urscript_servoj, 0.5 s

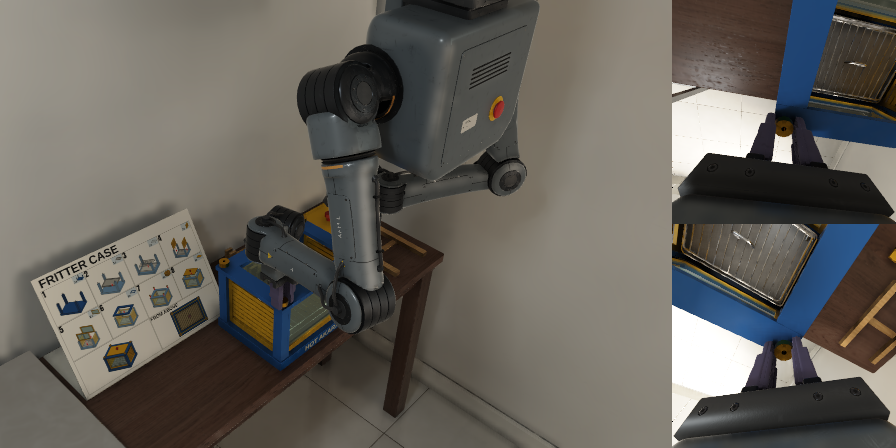R joints -14 17 -54 111 69 -88 128, 209 -103 216, 0 0 -100, 63 -77 0, 25. L joints -27 9 -6 116 -68 -84 -103, 210 177 216, 0 0 -100, 0 -100 0, 25. Torso joints 775. Base. Camera -546 985 1195, 50 -65 -57, -76 -65 7
servoj([-0.2496, 0.2933, -0.9442, 1.9400, 1.2016, -1.5354, 2.2299]) # right
rq_move(188) # right
servoj([-0.4715, 0.1610, -0.1073, 2.0193, -1.1875, -1.4675, -1.7916]) # left
rq_move(186) # left
set_torso([0.775])
set_base([0.000, 0.000, 0.0000])

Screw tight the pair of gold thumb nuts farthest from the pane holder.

servoj([-0.2425, 0.2881, -0.9547, 1.9340, 1.2497, -1.5336, 2.6314]) # right
rq_move(153) # right
servoj([-0.4658, 0.1649, -0.1062, 2.0166, -1.2170, -1.4634, -2.2062]) # left
rq_move(153) # left
set_base([0.000, 0.000, -0.0001])
